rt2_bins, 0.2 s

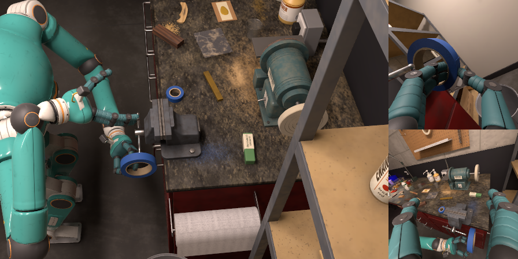R 396 -239 1147, 85 44 -29, 39 -89 -22, 126, tips 0 -75 146, 12 74 147, -12 74 147. L 388 -233 771, 24 -95 23, -65 -33 -68, 13, tips 0 15 143, 12 -16 144, -12 -16 145. Camera 476 -992 2060, 9 57 -82, 99 -11 3

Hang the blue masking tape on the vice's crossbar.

0 128 128 128 128 128 128 0 128 128 128 128 128 128 128 128 128 128 143 128 126 128 123 255 128 128 128 128 128 128 128 128 128
